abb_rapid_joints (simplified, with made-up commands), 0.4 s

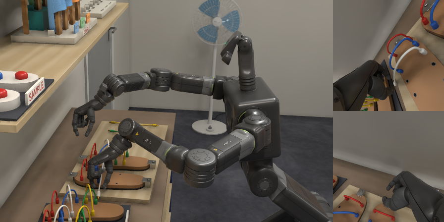R joints 104 9 -83 63 66 -61 77, 688 67 151, 7 46 -88, 99 -15 0, 10, tips 15 29 124, 15 65 125, 6 44 75, -10 40 66, -22 39 59. L joints 93 49 -80 98 48 -81 40, 607 294 58, 4 34 -94, -100 6 -2, 9, tips 15 -29 124, 15 -64 126, 6 -43 74, -10 -40 66, -21 -39 59. Torso joints 193. Base. Camera 469 1746 911, -6 -93 -37, -100 5 3
T_ROB_R: MoveAbsJ [103.9,8.9,-82.9,63.3,66.2,-61.2,77.5], v10, fine, tool0;
T_ROB_R: g_MoveTo 10.2;
T_ROB_R: Set_thumb [15.5,29.1,124.2];
T_ROB_R: Set_index [15.0,64.7,125.4];
T_ROB_R: Set_middle [6.4,44.0,74.6];
T_ROB_R: Set_ring [-9.6,40.3,65.8];
T_ROB_R: Set_little [-21.6,39.3,59.2];
T_ROB_L: MoveAbsJ [92.8,49.4,-80.2,98.4,47.5,-80.6,39.6], v10, fine, tool0;
T_ROB_L: g_MoveTo 9.5;
T_ROB_L: Set_thumb [15.0,-29.3,124.0];
T_ROB_L: Set_index [15.4,-64.1,125.7];
T_ROB_L: Set_middle [6.1,-43.4,74.0];
T_ROB_L: Set_ring [-9.9,-39.9,66.1];
T_ROB_L: Set_little [-21.4,-39.5,59.2];
Set_torso [193.2];
Set_base [0.0,0.0,0.0];

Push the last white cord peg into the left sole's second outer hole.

T_ROB_R: MoveAbsJ [103.8,8.9,-82.9,63.1,66.2,-61.2,77.4], v10, fine, tool0;
T_ROB_R: Set_thumb [15.4,28.8,124.7];
T_ROB_R: Set_index [14.9,64.5,125.4];
T_ROB_R: Set_middle [6.4,44.0,73.7];
T_ROB_R: Set_ring [-9.6,40.3,65.7];
T_ROB_R: Set_little [-21.3,39.3,58.8];
T_ROB_L: MoveAbsJ [91.6,49.7,-80.5,98.3,46.6,-79.5,40.0], v30, fine, tool0;
T_ROB_L: g_MoveTo 9.8;
T_ROB_L: Set_index [15.2,-63.8,125.6];
T_ROB_L: Set_middle [6.0,-43.5,73.5];
T_ROB_L: Set_little [-21.2,-39.5,59.3];
